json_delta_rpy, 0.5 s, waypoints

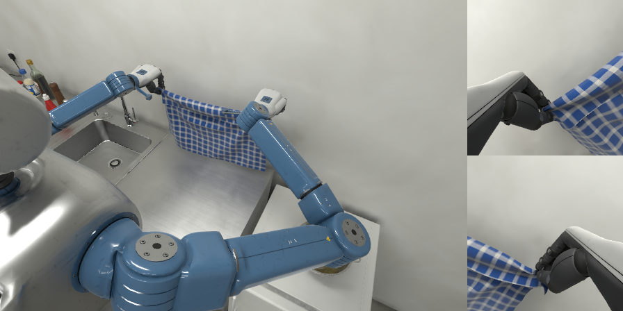R 855 -184 484, 51 1 -86, 86 0 51, 0, tips 21 49 175, 33 65 176, 9 66 177, -15 61 80, -31 59 72. L 854 377 432, 49 14 -86, -87 0 -49, 0, tips 21 -54 178, 33 -71 178, 12 -73 178, -14 -61 79, -31 -59 72. Camera -10 -437 1149, 63 29 -72, 45 -89 3

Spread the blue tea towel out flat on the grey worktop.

{"right": {"position": {"x": 1.5, "y": 0.9, "z": -0.1}, "thumb": {"thumb_x": 3.2, "thumb_y": 27.5, "thumb_z": -10.6}, "index": {"index_x": -4.2, "index_y": -10.8, "index_z": -5.4}, "middle": {"middle_x": -1.6, "middle_y": -11.9, "middle_z": -7.5}, "ring": {"ring_x": -0.4, "ring_y": 0.5, "ring_z": -0.4}, "little": {"little_x": 0.8, "little_y": -0.2, "little_z": 0.5}}, "left": {"position": {"x": 0.3, "y": -1.6, "z": 0.4}, "thumb": {"thumb_x": 4.2, "thumb_y": -38.4, "thumb_z": -16.8}, "index": {"index_x": -4.7, "index_y": 18.2, "index_z": -7.8}, "middle": {"middle_x": -5.2, "middle_y": 16.6, "middle_z": -9.7}, "ring": {"ring_x": -0.1, "ring_y": 0.2, "ring_z": 0.2}, "little": {"little_x": 0.8, "little_y": 0.6, "little_z": 0.7}}}
